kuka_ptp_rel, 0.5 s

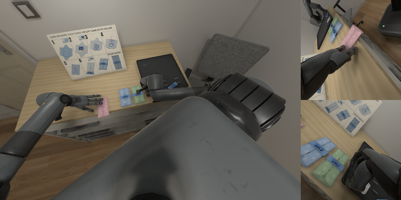R joints -6 59 -40 127 4 -67 77, 427 -247 915, -5 4 -100, 96 -27 -6, 8, tips 17 29 107, 25 63 108, 6 44 75, -13 40 67. L joints 41 41 -58 84 74 -53 -77, 601 131 874, 40 12 -91, 27 93 24, 50, tips 71 -87 87, 34 -149 87, 6 -158 94, -22 -148 92. Torso joints 794. Base. Camera 100 -39 1528, 36 -27 -89, -61 -79 0

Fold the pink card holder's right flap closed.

R: PTP_REL {A1 -20.77, A2 15.59, A3 15.36, A4 -1.54, A5 0.00, A6 22.67, A7 1.17}
R: GRIP(8.7)
L: PTP_REL {A1 0.00, A2 -0.18, A3 -0.06, A4 -0.29, A5 0.00, A6 0.09, A7 -0.13}
L: GRIP(48.7)
L: SET_index({index_x 0.3, index_y 0.9, index_z 1.1})
L: SET_middle({middle_x 0.0, middle_y 2.9, middle_z 6.6})
